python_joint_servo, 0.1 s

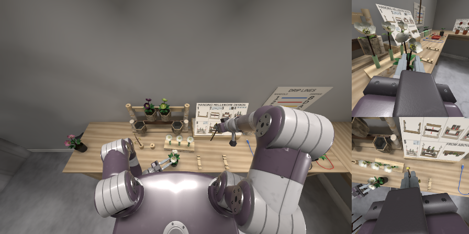R joints 22 -18 59 105 64 19 -97, 409 -256 1207, 48 13 -87, 27 -96 0, 5. L joints 23 101 34 79 -83 -95 -45, 289 46 952, 53 -85 0, -83 -52 -19, 22. Torso joints 938. Base. Head 0 52. Camera 18 0 1808, 62 0 -79, 0 -100 0
right.servo_j([0.381, -0.316, 1.036, 1.840, 1.120, 0.340, -1.685])
right.gripper.move(0.005)
left.servo_j([0.402, 1.762, 0.592, 1.387, -1.444, -1.660, -0.789])
left.gripper.move(0.022)
torso.move(0.938)
base.move(0.000, 0.000, 0.000)
head.move(0.002, 0.902)

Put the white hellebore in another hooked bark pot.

right.servo_j([0.382, -0.316, 1.036, 1.840, 1.120, 0.342, -1.686])
right.gripper.move(0.000)
left.servo_j([0.260, 1.760, 0.588, 1.386, -1.320, -1.740, -0.767])
